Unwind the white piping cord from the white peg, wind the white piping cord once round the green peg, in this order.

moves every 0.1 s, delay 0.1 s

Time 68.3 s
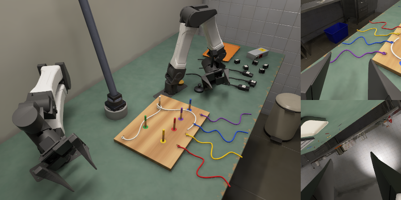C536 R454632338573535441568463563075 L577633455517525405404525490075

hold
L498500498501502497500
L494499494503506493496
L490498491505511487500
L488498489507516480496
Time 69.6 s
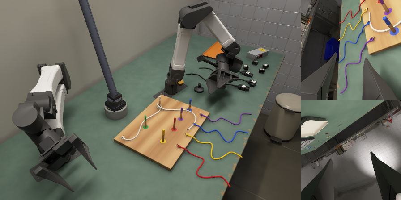C536 R454632338573535441568463563075 L565633445481543412464581547055

L491500491500523474500
L491501492500524474497
L491501492499524474500
L491501492498525475496
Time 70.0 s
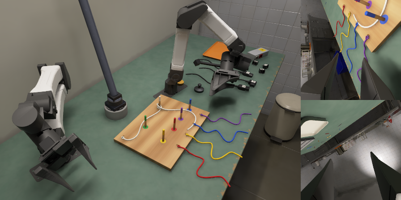C536 R454632338573535441568463563075 L562633441471551419510586550048

L491501492497525475500
L492501492496525475497
L492501492495525475500
L493502492495525476496
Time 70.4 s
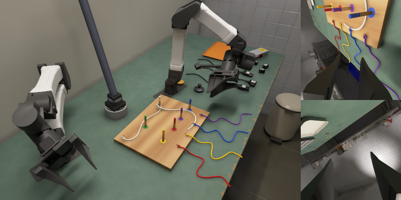C536 R454632338573535441568463563075 L558634438462558428553577535041

L492502492495525477500
L492502492494526477496
L493502492493526477500
L493503493492526477497
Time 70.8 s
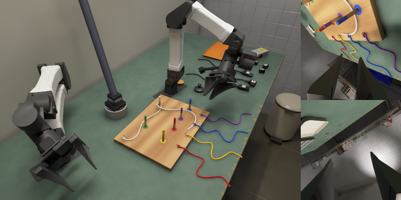C536 R454632338573535441568463563075 L555635435457565437582558505033

L493503492492527478500
L492505493492527478500
L491506493492527479500
L491507493491527480500
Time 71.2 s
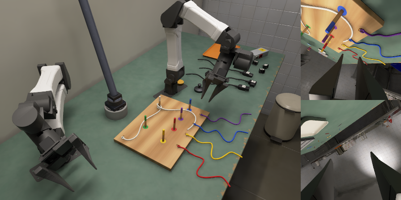C536 R454632338573535441568463563075 L552637433456571445590530467030

L491509491491527481500
L491512491491526481500
L491514492493520485500
L492517493496512491500
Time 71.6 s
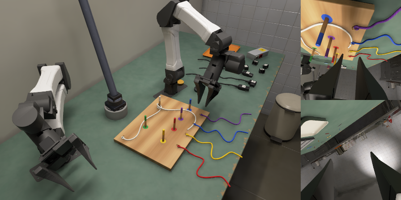C536 R454632338573535441568463563075 L548641429457576452577503436030

L495515495
L498509498
hold
hold
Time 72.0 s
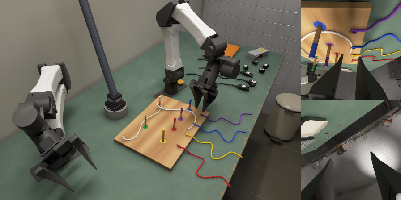C536 R454632338573535441568463563075 L547645428457577452574500433030

L499502500
L496509499
L494517496500500500500
L492522495
L493522495
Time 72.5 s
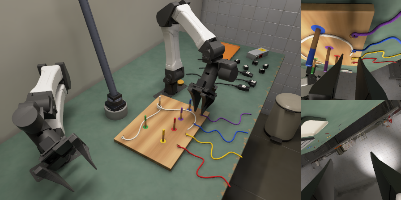C536 R454632338573535441568463563075 L545650426457576452574500433030

L495519496
L497516498
L498510499
L499505501
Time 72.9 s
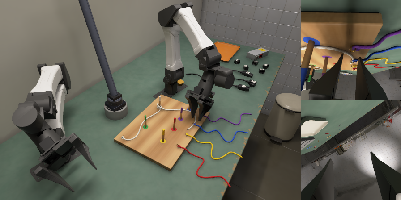C536 R454632338573535441568463563075 L544655425457576452575500433030

hold
L499505501501501500470
hold
hold
hold
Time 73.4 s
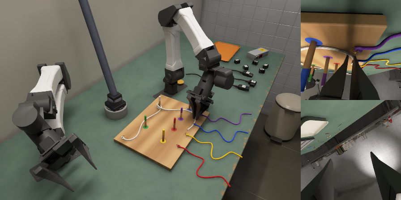C536 R454632338573535441568463563075 L543655425456576453574502433003

hold
hold
L500504501
hold
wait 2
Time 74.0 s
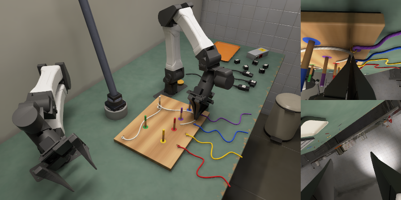C536 R454632338573535441568463563075 L543655425456576452574500433003

L499494501500501499500
L497483501499502499500
L493466499496502497500
L488455499492501496500
L477452502491496497500
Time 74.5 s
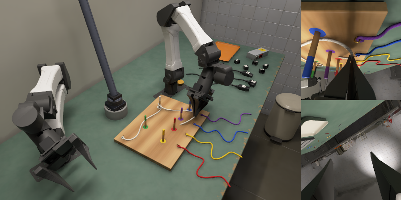C536 R454632338573535441568463563075 L541647425457575450573497432003

L467458507494490499500
L461466510498485501500
L461474513502482503500
L461479514504480504500
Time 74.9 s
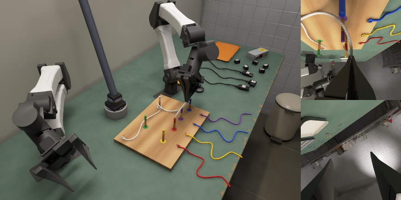C536 R454632338573535441568463563075 L528631427465571439582491443003

L460479514505481504500
L458476510504485503500
L456475507503490502500
L454479506502499501500
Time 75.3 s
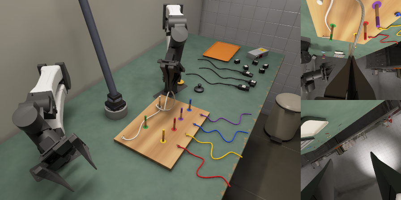C536 R454632338573535441568463563075 L512622432475573437592499462003

L455483508501508500500
L460488514501515499500
L465490522501519499500
L473491530501519499500
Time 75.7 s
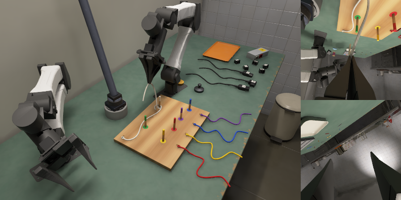C536 R454632338573535441568463563075 L495616436466574441587500450003

L481491537501519499500
L490491544502519499500
L501489547502518498500
L515487545502513498500
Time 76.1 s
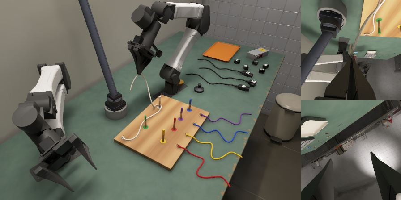C536 R454632338573535441568463563075 L488612452453575454570500429003

L526486536501505498500
L529487518501494498500
L527489501501485498500
L525491491500480499500
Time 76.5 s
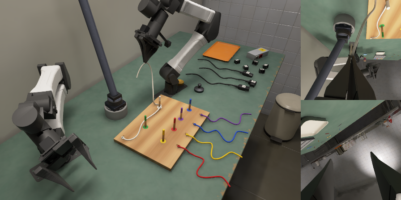C536 R454632338573535441568463563075 L497607463453578458567500426003

L523493488500479500500
L522493488500478501500
L522493487499478501500
L522493489498478501500
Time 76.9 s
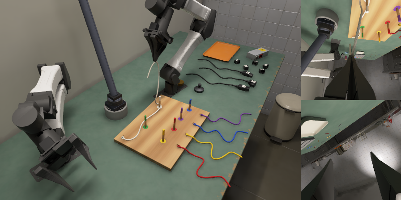C536 R454632338573535441568463563075 L505605458466578448584500446003

L523494490498478500500
L523494492499478500500
L523494494499478501500
L522494496498479502500
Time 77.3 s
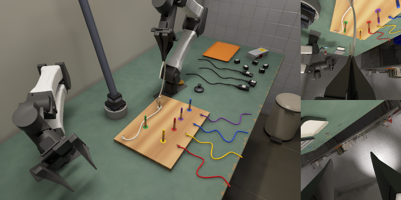C536 R454632338573535441568463563075 L514603454482578439596499471003

L522494496497479502500
L522492497496480501500
L521490498495481501500
L520486499492482500500
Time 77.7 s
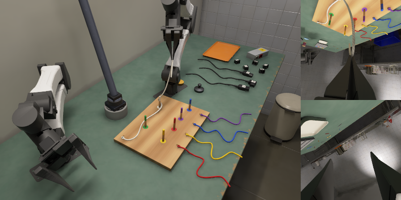C536 R454632338573535441568463563075 L522601452499575434600500498003

L519480499490484499500
L514468497487489498500
L507457495484495497500
L499450494483502497500
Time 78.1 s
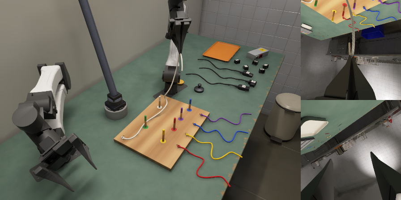C536 R454632338573535441568463563075 L528591451512564424599500516003

L493450493484506498500
L491454493486507499500
L491459494488508499500
L493461494490507498500
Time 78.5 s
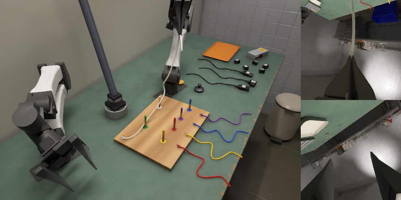C536 R454632338573535441568463563075 L525573449504547412600502506003

L491454491490508498500
L488450488491508499500
L493458481494504499500
L500471475497500498500
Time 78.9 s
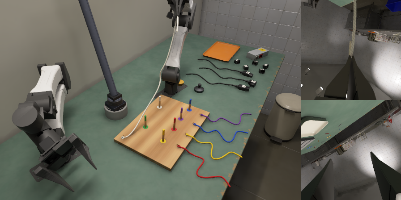C536 R454632338573535441568463563075 L522555445497535406600502497003

L507482469500496498500
L517491462502492499500
L523496455501490499500
L528500451502489498500
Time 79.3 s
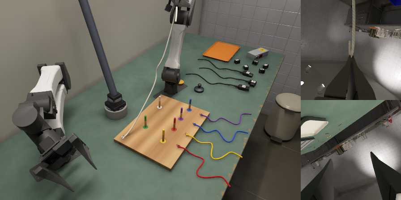C536 R454632338573535441568463563075 L525549432503536407600502504003

L525501454502491498500
L520502462503494498500
L515503472
L508502484501500498500
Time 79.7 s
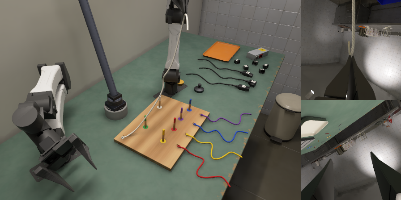C536 R454632338573535441568463563075 L534549415515539409599501517003

hold
hold
hold
hold
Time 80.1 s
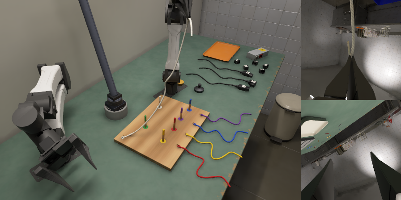C536 R454632338573535441568463563075 L535550413516539409598501518003

L501498500500502499500
hold
hold
L497509503501503498500
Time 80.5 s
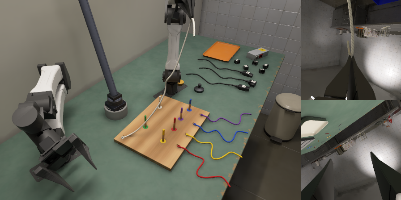C536 R454632338573535441568463563075 L535549413516539409598502518003

L495521507503503498500
L493537511507504500500
L489547513510505501500
L487552516514506502500
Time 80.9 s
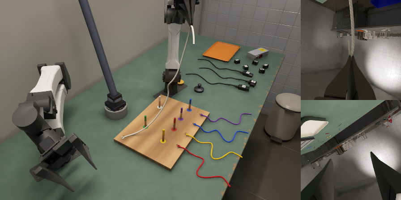C536 R454632338573535441568463563075 L533559416513545412599500515003

L484550520516507503500
L477539525516510503500
L472531532514512501500
L468520533511515501500
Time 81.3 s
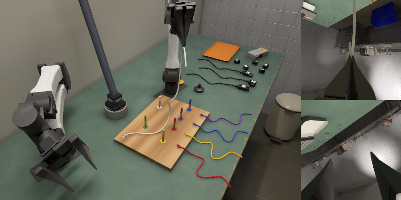C536 R454632338573535441568463563075 L526577424503563422600499503003

L467514531508516501500
L467509525506517501500
L467508521504518500500
L469508517503517499500
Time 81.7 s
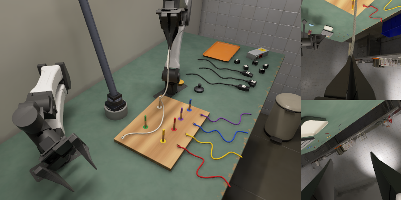C536 R454632338573535441568463563075 L513582436485570430598500478002

L469507516503518499500
L468507513503518499500
L466508510503518499500
L462509506502519499500
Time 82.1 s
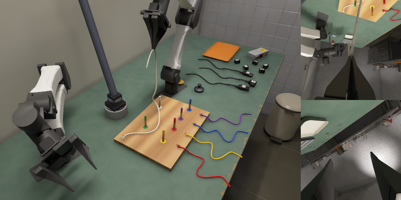C536 R454632338573535441568463563075 L500585441469573439589500454003

L457510502501519500500
L451511494500517501500
L448512487499515501500
L449513477498512502500
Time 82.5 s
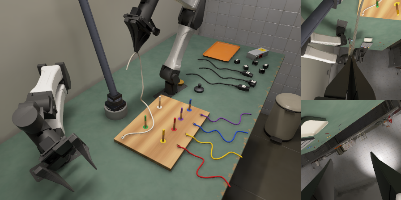C536 R454632338573535441568463563075 L483589441456573448577500436003

L454513470498507502500
L461513461497502502500
L469512454497499502500
L479511449497496503500
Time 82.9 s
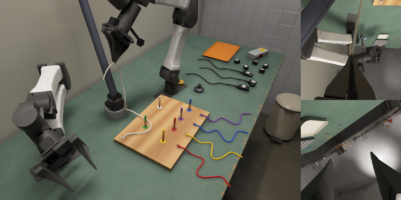C536 R454632338573535441568463563075 L465594428451570448573500431003

L488511447498493502500
L497510446498491502500
L504509444497491502500
L514510444498490501500
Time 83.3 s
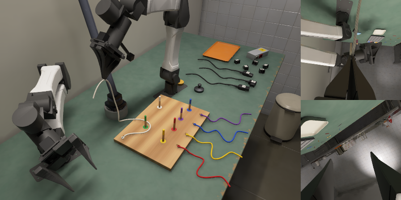C536 R454632338573535441568463563075 L461598407455567441580501440002

L521511446499488500500
L530512452499487500500
L537514459499487500500
L544515468500487500500
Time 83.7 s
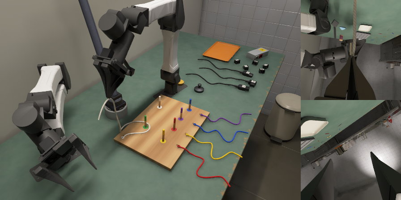C536 R454632338573535441568463563075 L471603387465566433589500454002

L548518477500487500500
L551522487500487499500
L552524497501488499500
L551523507500489500500
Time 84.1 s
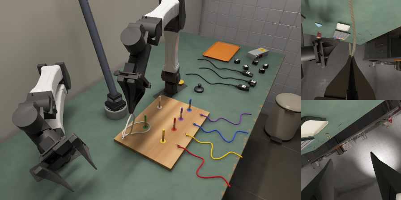C536 R454632338573535441568463563075 L490610379479566428596500472002

L550521514499488500500
L547520524500489500500
L543519529502490500500
L543520530502490500500
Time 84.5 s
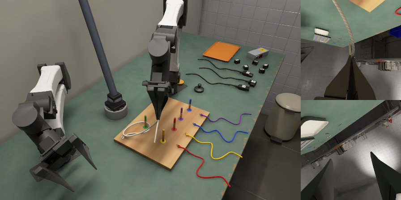C536 R454632338573535441568463563075 L509619385490566426599500487002

L544522525502490500500
L546525511501490500500
L546527496500490500500
L543527487501492500500
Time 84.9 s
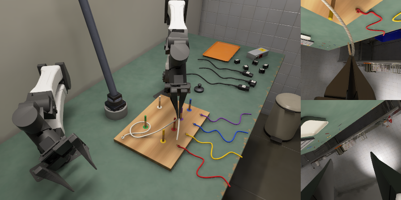C536 R454632338573535441568463563075 L527628392501568427600500501002

L539528485503494500500
L533530486507496501500
L529531488510497501500
L523530490512499501500
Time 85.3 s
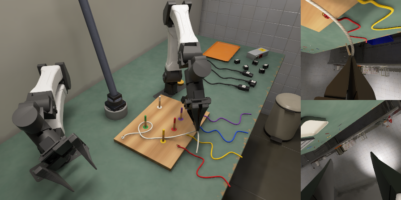C536 R454632338573535441568463563075 L541640387506573432600500509002

L518530492513499501500
L512530495511499502500
L508529498509499502500
L505525499506499501500
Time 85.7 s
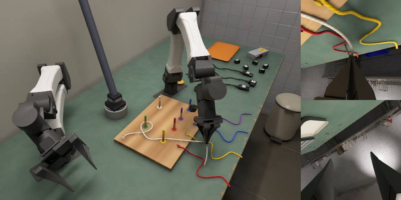C536 R454632338573535441568463563075 L547651384506583444599500511002

L504520498
L503512498
hold
hold
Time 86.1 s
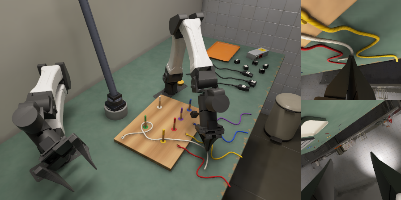C536 R454632338573535441568463563075 L548658384506585447599500511002

L501502501
L501502501501500500524
hold
hold
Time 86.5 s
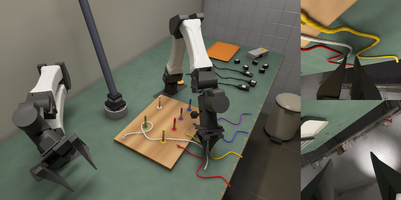C536 R454632338573535441568463563075 L548658384506585448599500511026

hold
L501499500500500500504
L501492502
L502481506500500500514
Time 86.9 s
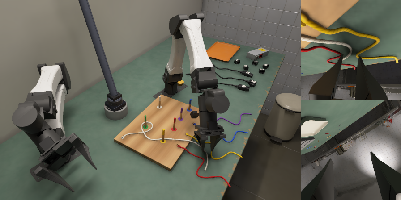C536 R454632338573535441568463563075 L548657384506585448599500511030

L505465512499499499500
L508453518497497499518
L512451523495492498500
L516455528494487498513
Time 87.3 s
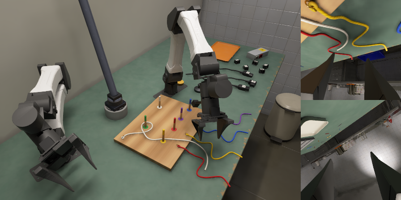C536 R454632338573535441568463563075 L551642391510583446599499516062

L517462530493483498500
L517470532493482498500
L518476532493482497500
L520480534493482497500
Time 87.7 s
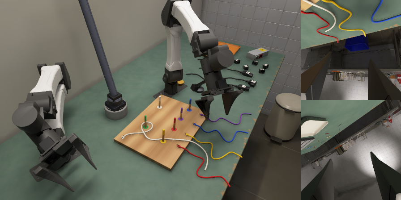C536 R454632338573535441568463563075 L559629402526577441592499539075

L523483538494482498500
L524486540495484498500
L521491535496490499500
L515496527498495499500
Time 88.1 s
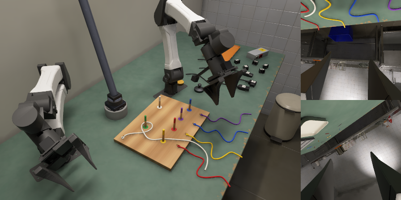C536 R454632338573535441568463563075 L568622416540570442582500557075

L508500516500498500500
hold
hold
hold
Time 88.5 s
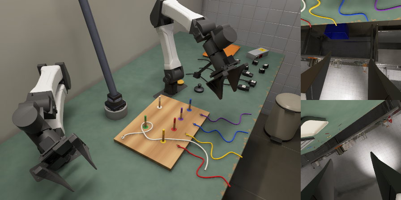C536 R454632338573535441568463563075 L570622420542570442581500558075

hold
hold
hold
hold
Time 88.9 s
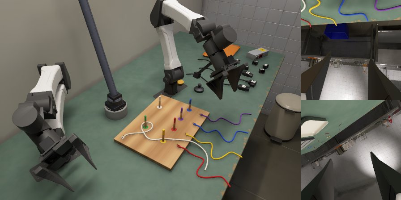C536 R454632338573535441568463563075 L570622420542570442581500558075

hold
hold
hold
hold
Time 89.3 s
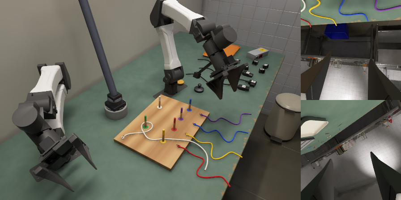C536 R454632338573535441568463563075 L570622420542570442581500558075

done
